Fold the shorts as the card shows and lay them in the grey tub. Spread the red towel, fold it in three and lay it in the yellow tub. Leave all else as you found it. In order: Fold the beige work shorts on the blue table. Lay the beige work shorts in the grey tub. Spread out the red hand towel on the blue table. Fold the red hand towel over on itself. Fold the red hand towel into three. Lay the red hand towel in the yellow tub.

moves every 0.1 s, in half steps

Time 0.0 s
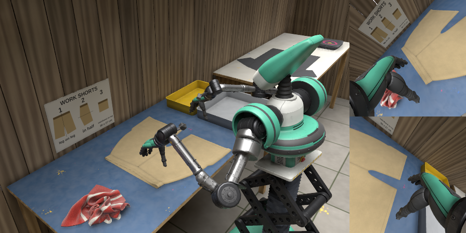C530 R531715626499600500433499575096t515488623i521606624m504606625r487607622l472604602e621690648 L479715526500600500566499425096t515512623i521394624m504394625r487393622l472396602e547713464

hold
B501504504
B503513513
B505526525
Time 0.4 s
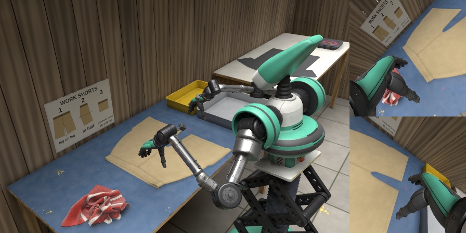C530 R527715623499600500431499573096t515488623i521606624m504606625r487607622l472604602e617690647 L477714521500600499568499427096t515512623i521394624m504394625r487393622l472396602e547713461

B507539536
B509549544
B510554550
B510556552
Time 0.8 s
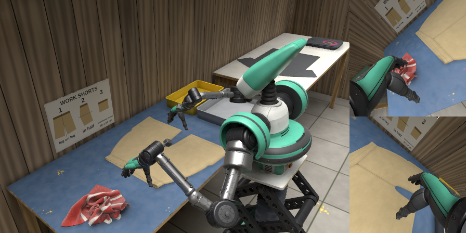C530 R498715595499600500422499563096t515488623i521606624m504606625r487607622l472604602e588690634 L462715488501600500578499437096t515512623i521394624m504394625r487393622l472396602e541713441

B509554550
B509549546
B507541539
B506530528
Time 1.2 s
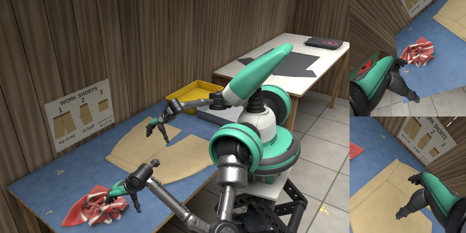C530 R475715566500600500415499552096t515488623i521606624m504606625r487607622l472604602e557690615 L454715455501600500585499447096t515512623i521394624m504394625r487393622l472396602e538713418

R505498505 B503517516
hold
hold
hold
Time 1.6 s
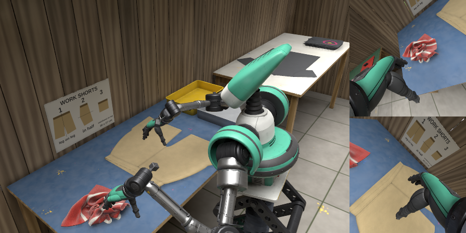C530 R473715563499600500414499551096t515488623i521606624m504606625r487607622l472604602e552690611 L454715452500600500586499449096t515512623i521394624m504394625r487393622l472396602e538713413

hold
hold
hold
L502498501
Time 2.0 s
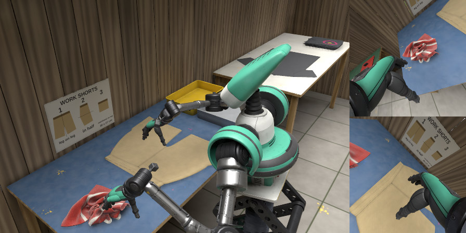C530 R473715562499600500414499551096t515488623i521606624m504606625r487607622l472604602e552690611 L453715451501600500586499449096t515512623i521394624m504394625r487393622l472396602e538713413

hold
hold
hold
hold
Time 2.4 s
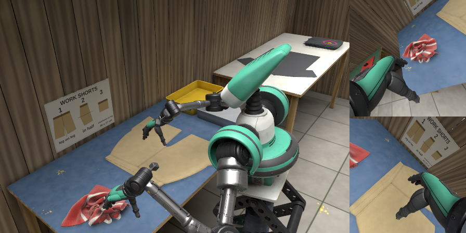C530 R473715563499600500414499551096t515488623i521606624m504606625r487607622l472604602e552690611 L454715451501600500586499449096t515512623i521394624m504394625r487393622l472396602e538713413

R499502496496500501500
R499504489485502500500
R497506481475506500500e505508503
R493508473465508501500e507508506
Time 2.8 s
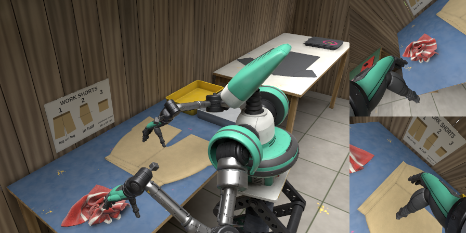C530 R472716559499599487415506553096t515488623i521606624m504606625r487607622l472604602e552691611 L454715451501600500586499449096t515512623i521394624m504394625r487393622l472396602e538713413

R491506464454510502500e511512507
R490504458442514499500e513520507
R489496454432520499500e515522506
R486484451420526496500e518526509
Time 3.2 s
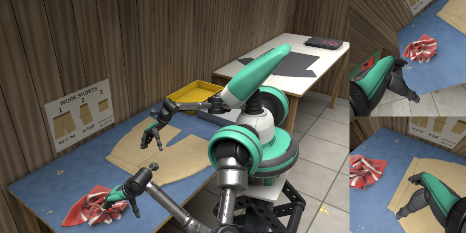C530 R470716550496587451421527554096t515488623i521606624m504606625r487607622l472604602e555695612 L454715451501600500586499449096t515512623i521394624m504394625r487393622l472396602e538713413

R484468452409532493500e523528508
R479452461400538488500e525532509
R473432476391542484500e529532510
R467418502380548477500e530536510
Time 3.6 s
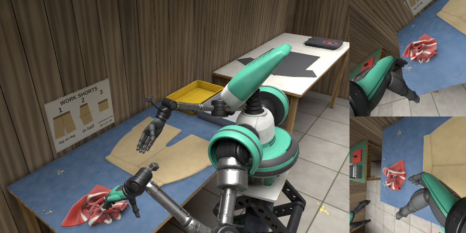C530 R464702539478523405441574532096t515488623i521606624m504606625r487607622l472604602e560701614 L454715451501600500586499449096t515512623i521394624m504394625r487393622l472396602e538713413

R460404535369552470500e534536511
R454400573361552463500e537538510
R448406619354554459500e542538507
R449422662346554455500e544538505
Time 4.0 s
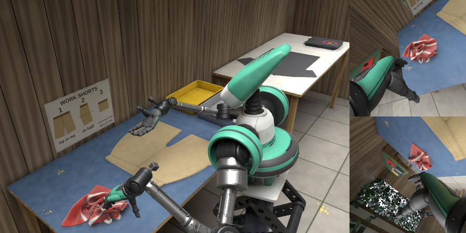C530 R452678560439447441466585459096t515488623i521606624m504606625r487607622l472604602e568709616 L454715451501600500586499449096t515512623i521394624m504394625r487393622l472396602e538713413

R457448704340552456500e548536506
R471482734337550461500e548536506
R486514751338550470500e545530503
R501534746352552482500
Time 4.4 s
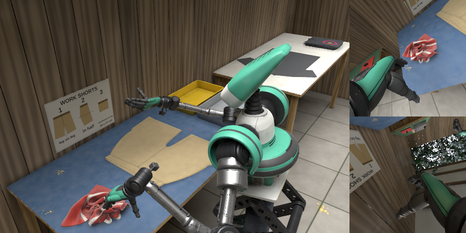C530 R446676614419455538454508412096t515488623i521606624m504606625r487607622l472604602e577715618 L454715451501600500586499449096t515512623i521394624m504394625r487393622l472396602e538713413

R513536725378556493500
R521528694405560498500
R525512664428562500500
R530502638445562498500
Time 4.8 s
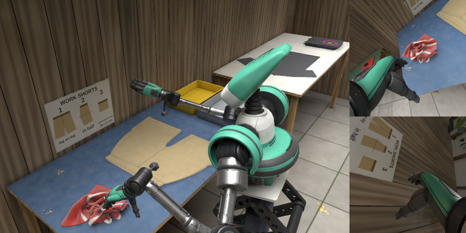C530 R451683656447499585422460451096t515488623i521606624m504606625r487607622l472604602e578714619 L454715451501600500586499449096t515512623i521394624m504394625r487393622l472396602e538713413

R537504617452560496500e472474505
R546508601452558494500e473470507
R554516587451554491500e474470505
R559526574444548493500e476470504
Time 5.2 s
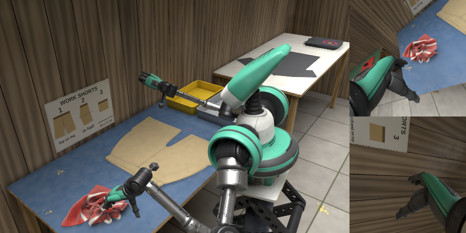C530 R463688677485535593410456502096t515488623i521606624m504606625r487607622l472604602e573709620 L454715451501600500586499449096t515512623i521394624m504394625r487393622l472396602e538713413

R563538560433544497500e478470505
R560548541423538500500e481472503
R549550519420528506500e484476504
R537542501426520507500e489478503
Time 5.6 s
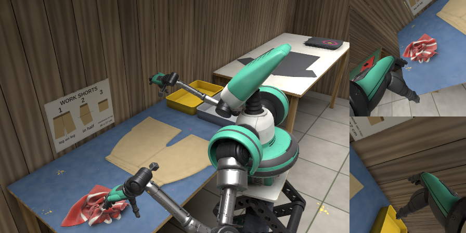C530 R475700683504580560417469546096t515488623i521606624m504606625r487607622l472604602e569703621 L454715451501600500586499449096t515512623i521394624m504394625r487393622l472396602e538713413

R528534489432514507500e491482502
R520524478440508509500e493484502
R515518473447506507500e495488503
R513510474455504505500e495488503
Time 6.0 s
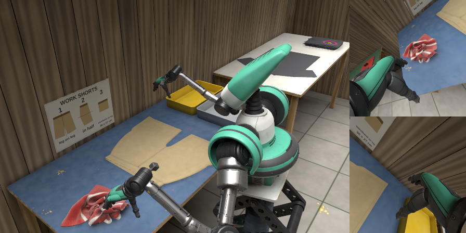C530 R479706677503597525421487560096t515488623i521606624m504606625r487607622l472604602e568700622 L454715451501600500586499449096t515512623i521394624m504394625r487393622l472396602e538713413

R509506475464502505500e495492503
R506500479470500504500e498492501
R506500485479500503500e498494501
R504498491487500501500
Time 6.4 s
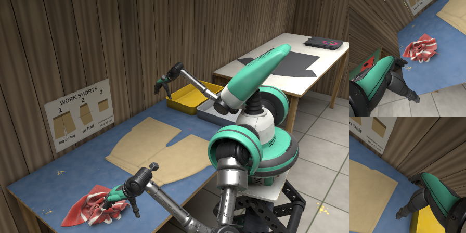C530 R481707672500600501422499562096t515488623i521606624m504606625r487607622l472604602e567698622 L454715451501600500586499449096t515512623i521394624m504394625r487393622l472396602e538713413

hold
R501500498
hold
hold
hold
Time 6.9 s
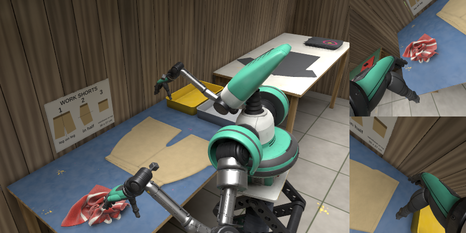C530 R481707671500600500422500562096t515488623i521606624m504606625r487607622l472604602e567698622 L454715451501600500586499449096t515512623i521394624m504394625r487393622l472396602e538713413

Le496508507
Le492518516
Le488524522
L499500504t500497501i500503501m500504500r500504500l500503502e487522519
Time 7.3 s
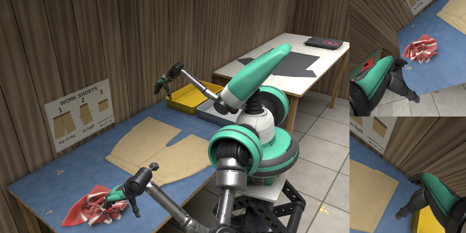C530 R481707671500600500422500562096t515488623i521606624m504606625r487607622l472604602e567698622 L454715451501600500586499449096t515512623i521394624m504394625r487393622l472396602e536716416

L498498516t500491501i500509501m500509500r500510500l500507504e487510511
L495498528t500488501i500511501m500512500r500512500l500509504
L493496535500502500500t500488500i500512500m500512500r500512500l501509504
L492496539t500489500i500511500m500512500r500512500l501508503
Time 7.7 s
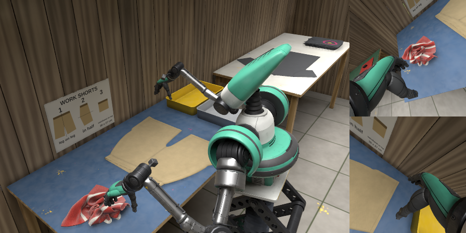C530 R481707671500600500422500562096t515488623i521606624m504606625r487607622l472604602e567698622 L452714458501600500585499448076t515499624i521408625m504408625r488407622l472406607e533716417

L490496545t500492500i500506500m500507500r500506500l500507502
L489496549t500486500i500506500m500504500r500506500l500506501
L488496553500502500500t500497500i500502500m500502500r500502500l500505501
L489496557t500495500i500503500m500502500r500504500
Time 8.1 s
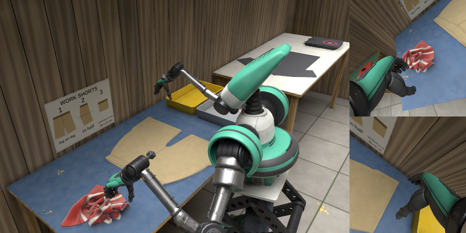C530 R481707671500600500422500562096t515488623i521606624m504606625r487607622l472604602e567698622 L450714468501600499585499447059t515488624i521415626m504414625r488414622l473414609e528713416

L488496561502502501500t501481497i500511499m500508499e465482505
L487494565501502502500t500501500i500502500m500503500e461482508
L484494568501502502500t500504500i501500500m500502500r500501500
L486494571502504501500t499511501i500496500m500498500
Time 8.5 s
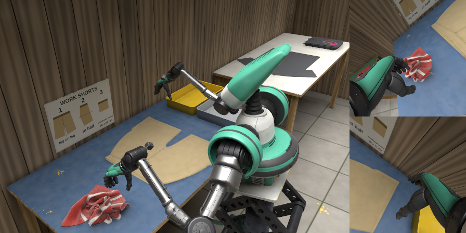C530 R481707671500600500422500562096t515488623i521606624m504606625r487607622l472604602e567698622 L447713483500600499584499446053t515486624i521418625m504418625r488416622l473415609e519707417

L485492573m500499500
L485494575t500502500
L484494576502502501500
L484494576e448474534
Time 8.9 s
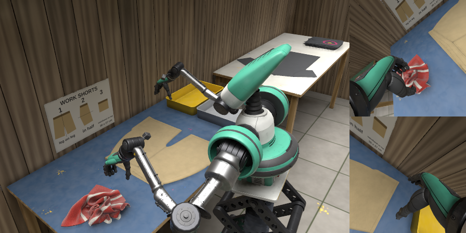C530 R481707671500600500422500562096t515488623i521606624m504606625r487607622l472604602e567698622 L443712499501600499583499445057t515489624i521417625m504417625r488417622l473415609e508695418

L482494576502502501500
L483494580
L483494580501504502500
L485494581
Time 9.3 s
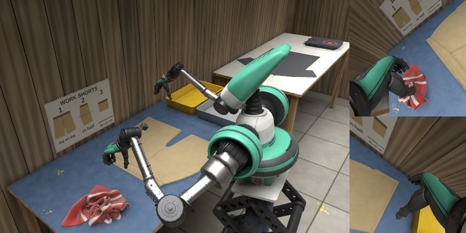C530 R481707671500600500422500562096t515488623i521606624m504606625r487607622l472604602e567698622 L439711516501600500582500443057t515489624i521417625m504417625r488417622l473415609e497699433

L485492581500502500500
L485492581500502500500
L483494578501504502500
L484496576
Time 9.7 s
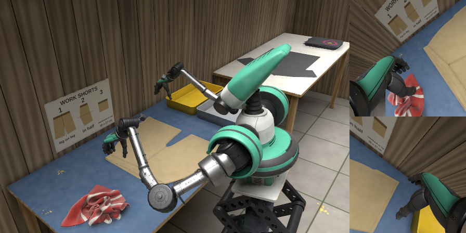C530 R481707671500600500422500562096t515488623i521606624m504606625r487607622l472604602e567698622 L435710533500600500581500441057t515489624i521417625m504417625r488417622l473415609e489702450

L485494575
L485494573500502500500
L486494571
L486494571501502502500
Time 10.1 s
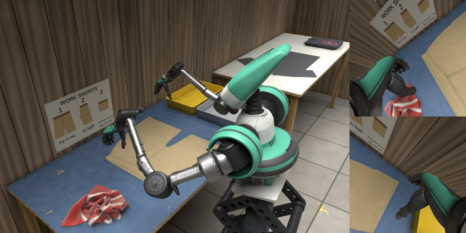C530 R481707671500600500422500562096t515488623i521606624m504606625r487607622l472604602e567698622 L432709549501600500580499440057t515489624i521417625m504417625r488417622l473415609e485700466

L487494567501502502500
L488496563
L488496561502502501500
L489496557
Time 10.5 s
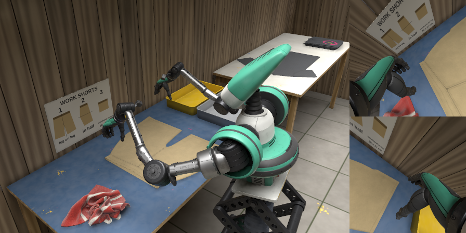C530 R481707671500600500422500562096t515488623i521606624m504606625r487607622l472604602e567698622 L429708563501600500579499439057t515489624i521417625m504417625r488417622l473415609e484697479

L488494553499502502500
L489494549499502502500
L491496543
L492496539502502501500
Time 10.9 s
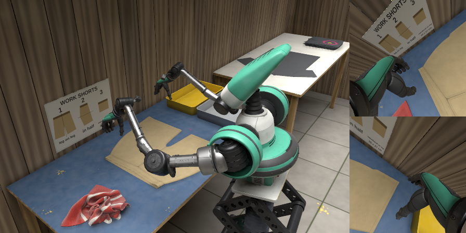C530 R481707671500600500422500562096t515488623i521606624m504606625r487607622l472604602e567698622 L427707573500600500579499438057t515489624i521417625m504417625r488417622l473415609e484693489

L493498533
L495498528
L498498514
hold
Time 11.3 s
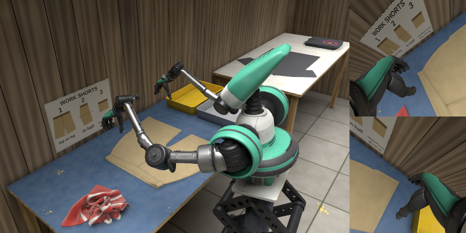C530 R481707671500600500422500562096t515488623i521606624m504606625r487607622l472604602e567698622 L426707578500600500578500438057t515489624i521417625m504417625r488417622l473415609e485690495

hold
hold
L500500500
hold
R500506500 L500506500
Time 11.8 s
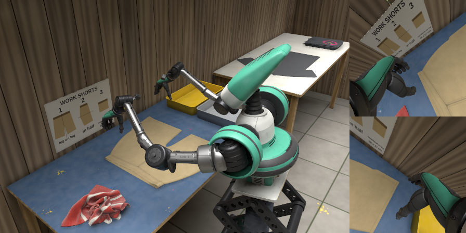C530 R481707671500600500422500562096t515488623i521606624m504606625r487607622l472604602e567698622 L426707578500600500578500438057t515489624i521417625m504417625r488417622l473415609e485690495

R500520500e496522501 L500520500e498526506
R500536500e491544502 L498536499e497552510
R498552501499500498500e491558504 L499554502499500498500e495566511
R497556503e493562504 L497556503e494568509
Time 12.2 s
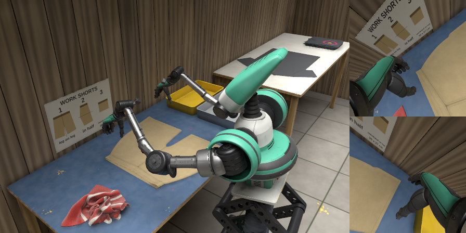C530 R481715671501600500422501562096t515488623i521606624m504606625r487607622l472604602e566706622 L426715578501600500578499438057t515489624i521417625m504417625r488417622l473415609e485699496

R500550500e494562507 L499550502e492566508
R501544498e494560507 L502544499e492564506
R500536500e492554508 L502536499e490558506
R500536500e492554508 L500536500e490556508
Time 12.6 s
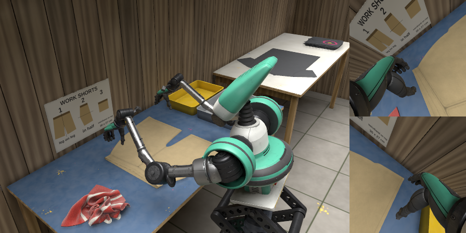C530 R480726671501600500422501562096t515488623i521606624m504606625r487607622l472604602e565719624 L425726578501600500578499438057t515489624i521417625m504417625r488417622l473415609e483714497

R500538500e492556508 L500538500e490558508
R500540500e492556508 L500540500e490560508
R502538499e492556508 L500538500e490558508
R502534499e491554510 L502534501e489556510
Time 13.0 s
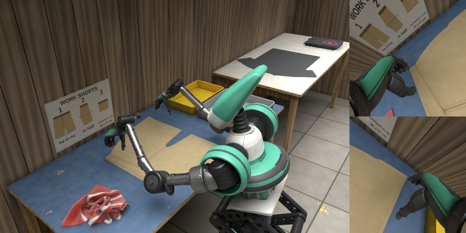C530 R480735671501600500422501562096t515488623i521606624m504606625r487607622l472604602e563732625 L425735578501600500578499438057t515489624i521417625m504417625r488417622l473415609e481727499

R502532499e489554510 L502532499e489558510
R502526499e487552511 L502526499e489556512
R501514498e484546512 L502514499e486550515
R502500499501500502500 L502500499499500502500e493528513
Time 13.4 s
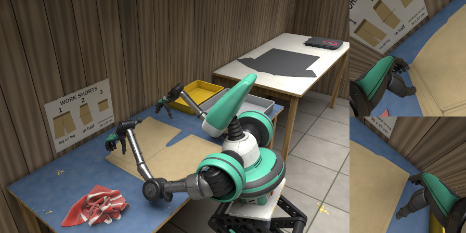C530 R481740671501600500422501562096t515488623i521606624m504606625r487607622l472604602e560743628 L426740578501600500578499438057t515489624i521417625m504417625r488417622l473415609e478739501

R502494499
R502490499 L502490499
hold
hold
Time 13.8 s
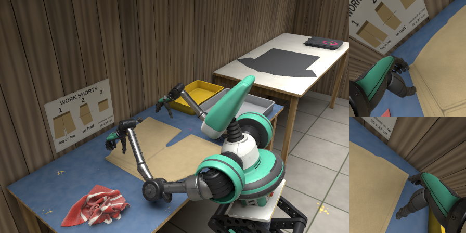C530 R481739671499600500422499562096t515488623i521606624m504606625r487607622l472604602e560744628 L426739577500600500578500438057t515489624i521417625m504417625r488417622l473415609e478739502

R491506504t500502501i500498501m500498500r500498500l500499501 L497506503
R486502507t500507501i500493501m500492500r500492500l500495503 L495504505
R483500510t500511501i500489501m500488500r500488500l500492504 L494500507
R480502511t500512501i500487500m500488500r500488500l501492504 L492502506e494490498
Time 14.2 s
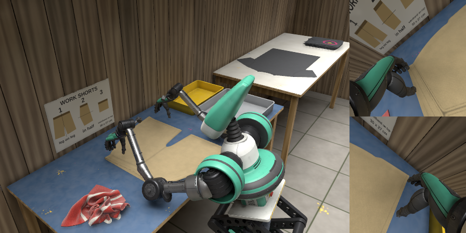C530 R478740672500600500422500562089t515495624i521598626m504599625r488599622l472600605e559742628 L425739578500600500578500438057t515489624i521417625m504417625r488417622l473415609e478739503

R478502513t500512500i500489500m500488500r500488500l501492504 L490502508e493486494
R474502514t500512500i500489500m500488500r500488500l500493503 L487504509e493486496
R471502515500500500500t500505500i500497500m500498500r500494500l500493502 L487504511
R471506517t501519499i500490500m500495500r500496500l500493501 L487506509
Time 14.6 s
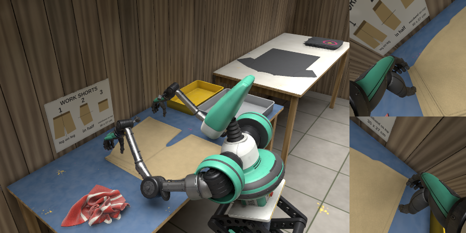C530 R473740675500600500422500562062t515508624i521585625m504586625r488585622l472590609e555738628 L422740580500600500578500438057t515489624i521417625m504417625r488417622l473415609e476735502

R468504519500500500500t500503500i500498500 L487506511500502500500
R468506519t500513499i500492500m500494500 L487510511
R469510517t499494500i500502500m500498500r500499500 L487512511
R471514517 L487514511
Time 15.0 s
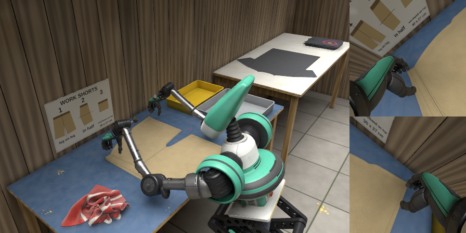C530 R466742679501600500422501562047t515518624i521579626m504582625r488584622l473585609e550731627 L419742583500600500578499437057t515489624i521417625m504417625r488417622l473415609e476734504

R475518516m500501500 L487518511
R478520513 L489522510
R482524512 L492524506
R485526509 L493524504
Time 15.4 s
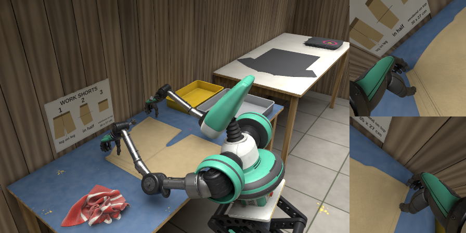C530 R461746682501600500422501562056t515511624i521583626m504583625r488584622l472585609e547727626 L417747585500600500578500437057t515489624i521417625m504417625r488417622l473415609e477734506

R488524505 L495524505
R493522504 L497522503
R497520503 L498518501
R498516501 L498514499
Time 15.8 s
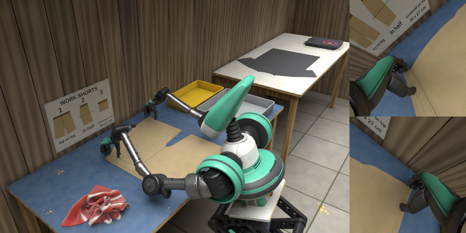C530 R459751683501600500422501562056t515511624i521583626m504583625r488584622l472585609e546727625 L416751586500600500578500437057t515489624i521417625m504417625r488417622l473415609e478736506

R500510500 L500508500
hold
hold
R500498500
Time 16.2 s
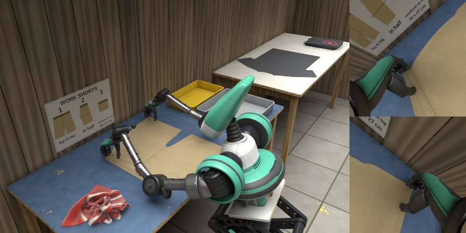C530 R459753683501600500422500562056t515511624i521583626m504583625r488584622l472585609e547727625 L416753586500600500578500437057t515489624i521417625m504417625r488417622l473415609e478736506

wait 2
L500500500
R500502500 L500502500
R500504500 L500504500
R502506501 L500506500
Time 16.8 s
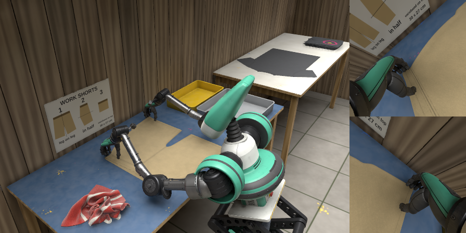C530 R459753683501600500422500562056t515511624i521583626m504583625r488584622l472585609e546727625 L415753586500600500578500437057t515489624i521417625m504417625r488417622l473415609e478736506

R502506499 L500506500
R502506501 L502506499
R500506500 L502506499
R500506500 L500506500
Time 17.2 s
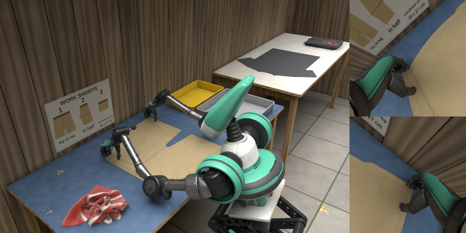C530 R459755683500600500422500562056t515511624i521583626m504583625r488584622l472585609e547728625 L416755586500600500578500437057t515489624i521417625m504417625r488417622l473415609e478737505

R501508498 L500506500
R501506498 L500506500
R500506500 L500506500
R500504500 L500506500
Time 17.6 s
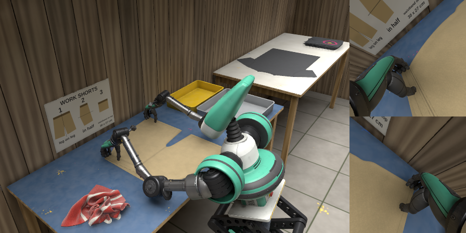C530 R459756683501600500422500562056t515511624i521583626m504583625r488584622l472585609e547729625 L415756586500600500578500437057t515489624i521417625m504417625r488417622l473415609e478738505

R502506499 L502506501
R500506500 L502506499
R500508500 L501506498
L500508500
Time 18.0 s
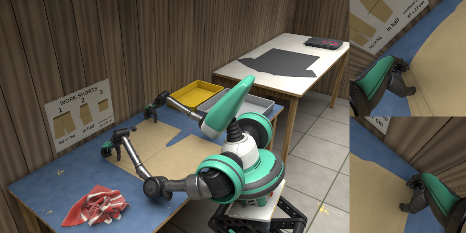C530 R459757683500600500422500562056t514511624i521583626m504583625r488584622l472585609e547729624 L416757586500600500578500437057t515489624i521417625m504417625r488417622l473415609e479738505

Rt501499500 Lt500501500
R500510500
hold
Rt501498500
hold
Rt501502500i500497500m500497500r500497500l500497500 Lt500498500i500503500m500503500r500503500l500502500
Rt501505500i500495500m500495500r500495500l500495500 Lt500495500i500505500m500505500r500505500l500504500
Rr500495500l500495500 Lr500505500
